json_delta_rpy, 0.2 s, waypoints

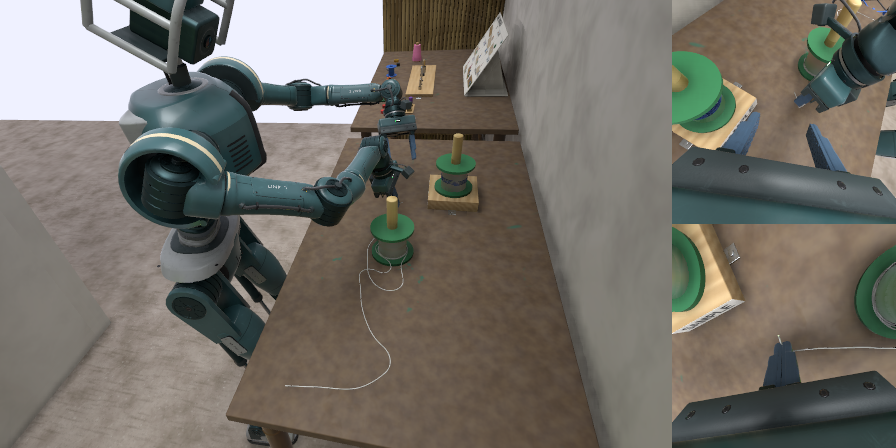R 482 173 52, 28 8 -96, -37 -91 -19, 0. L 510 274 150, 8 -67 -74, -99 -12 1, 65. Base. Camera 378 -815 765, -7 78 -62, 100 1 -9

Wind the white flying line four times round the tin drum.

{"right": {"position": {"x": 90.3, "y": -44.0, "z": 0.1}, "rotation": {"roll": 0.4, "pitch": -1.0, "yaw": 0.0}}, "left": {"position": {"x": -0.1, "y": 0.0, "z": 0.3}, "rotation": {"roll": 0.0, "pitch": 0.3, "yaw": 0.0}}, "base": {"forward": -0.5, "left": 0.3, "turn_left": 0.0}}
